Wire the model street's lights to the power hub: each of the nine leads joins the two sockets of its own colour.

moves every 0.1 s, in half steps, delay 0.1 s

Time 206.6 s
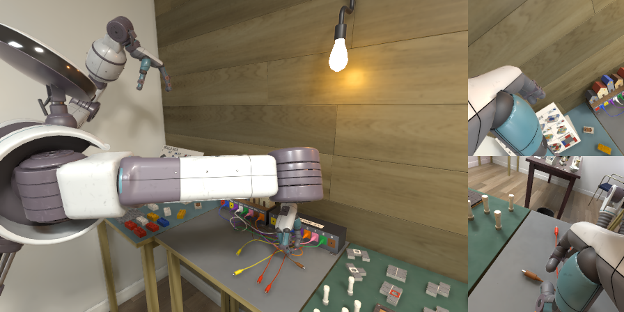C513 R550632441521596482429502429007t524539633i526579635m509554593e531540375 L408480527501600501432501427119t521514652i530370654m506370654e313502545

hold
hold
hold
R506510492500498500500
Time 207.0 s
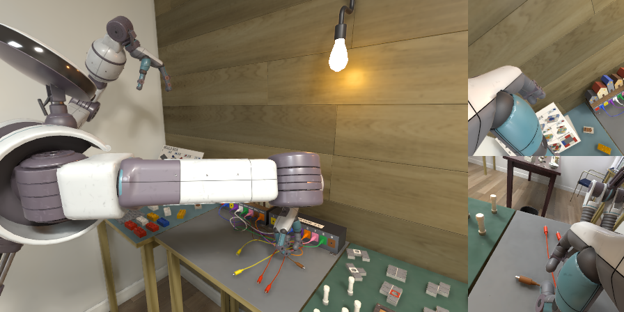C513 R548633440517596479421500438007t524539633i526579635m509554593e531541374 L408480527501600501432501427119t521514652i530370654m506370654e313502545

R513520479500494500500
R519530471500492500500
R518534472500492500500e500506489
R512534481e500506497
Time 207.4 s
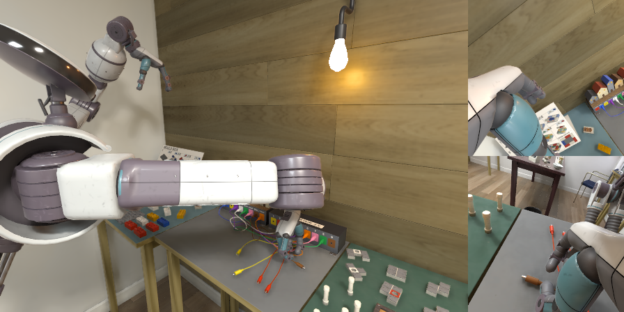C513 R551638436518596480424500435007t524539633i526579635m509554593e531543372 L408480527501600501432501427119t521514652i530370654m506370654e313502545

R507528490
R503522497
R501514499
R500506500
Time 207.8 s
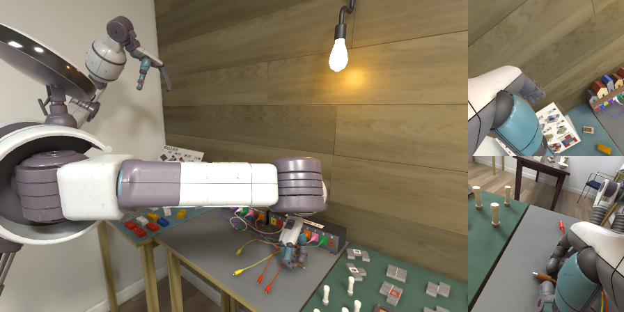C513 R553643434518596480425500434007t524539633i526579635m509554593e531544372 L408480527501600501432501427119t521514652i530370654m506370654e313502545

hold
Rt500499501
hold
Rt500502501i500499501
Rt500504501i501496501
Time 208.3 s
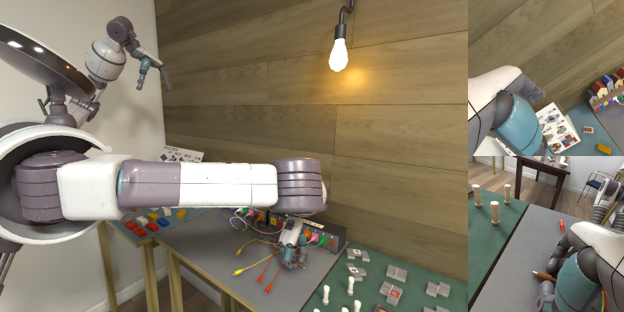C513 R552643434518596480425500434007t524539633i526578635m509554593e531544372 L408480527501600501432501427119t521514652i530370654m506370654e313502545

Ri501495500
Rt499503500i500495500
Rt499502500i500495500
Ri500495500
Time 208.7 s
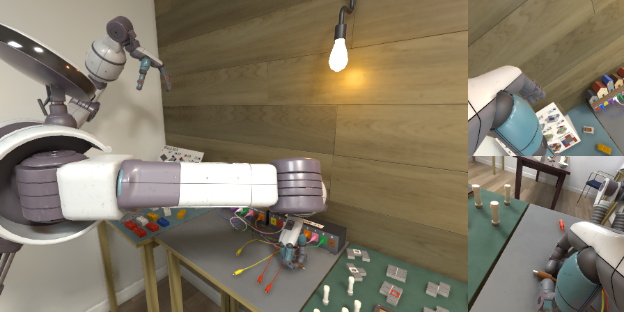C513 R552643434518596480425500434001t525543633i527573635m509554593e531544372 L408480527501600501432501427119t521514652i530370654m506370654e312502545

Rt500498500i500499500
Rt500500499i500499499m500500499
Rt501503498i501497497m500500496
Rt501505498i501496497
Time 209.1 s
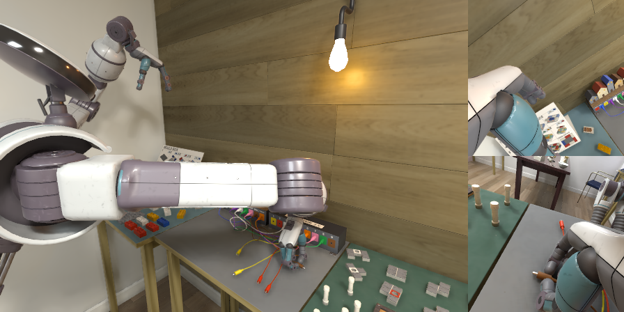C513 R552643434518596480425500434000t524542632i527571635m509554592e531544372 L408480527501600501432501427119t521514652i530370654m506370654e313502545

Ri501496498m500500496
Rt500505499i500495499m500500496
Rm500500496
Rm500500496
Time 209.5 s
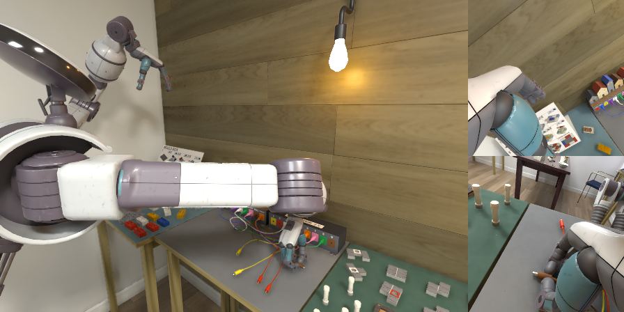C513 R552643434518596480425500434000t525544632i527570634m509554587e531545372 L408480527501600501432501427119t521514652i530370654m506370654e313502545

Rt501506499i501495498m500500496
Rm500500496
Rt501509497i501492496m500500497
R500498500t501513495i502488494m500501498
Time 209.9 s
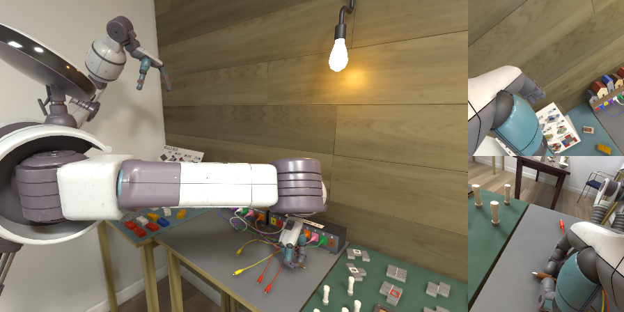C513 R552643434518596480425500434000t525544632i527570635m509554582e531544372 L408480527501600501432501427119t521514652i530370654m506370654e313502545

R501488499t502513494m500501498
R506476500i503487493m500501498
R510466502500490500500t502509497i502491496m500501498
R521464505502460496500t501505498i501494498
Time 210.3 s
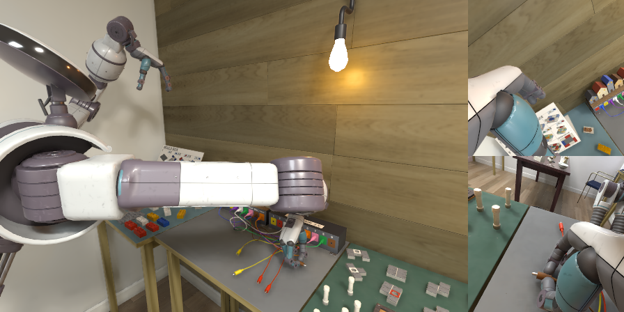C513 R553640434518596480425500434000t524545632i529569635m509555579e531543372 L408480527501600501432501427119t521514652i530370654m506370654e313502545

R531464507503432494500
R538470508506416495500t501507497i500493496
R541478509507410496500t502509496i501492495e501460463
R542486507509410497500t502510495i502490494e502462458
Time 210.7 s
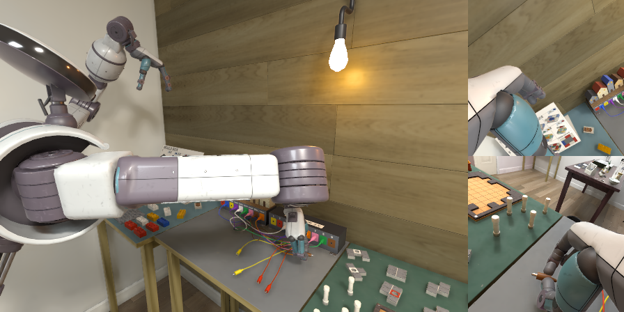C513 R560633436527596494464505407000t524544633i527569636m509556578e531538369 L408480527501600500432501427119t521514652i530370654m506370654e313502545

R545490507509410497500t502511495i502489494
R545498507507408499500t502513494i502488493
R546500509508408500500t502514493i502487493
R546504509508412503500e493490416
